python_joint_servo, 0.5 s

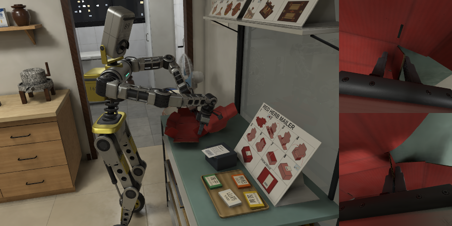R joints 76 6 -90 37 92 -92 -149, 531 -103 45, -29 0 -96, 0 -100 0, 2. L joints 91 26 -119 93 61 -54 83, 531 113 41, 42 0 -91, -1 100 0, 35. Torso joints 462. Base. Camera 511 -1474 754, -10 92 -39, 99 9 -6
right.servo_j([1.334, 0.106, -1.576, 0.644, 1.604, -1.612, -2.609])
right.gripper.move(0.002)
left.servo_j([1.586, 0.450, -2.083, 1.618, 1.060, -0.949, 1.446])
left.gripper.move(0.035)
torso.move(0.462)
base.move(0.000, 0.000, 0.000)

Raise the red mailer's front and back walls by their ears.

right.servo_j([1.330, 0.107, -1.577, 0.646, 1.600, -1.601, -2.607])
right.gripper.move(0.000)
left.servo_j([1.673, 0.574, -2.108, 2.164, 0.736, -1.227, 1.865])
left.gripper.move(0.039)
torso.move(0.464)
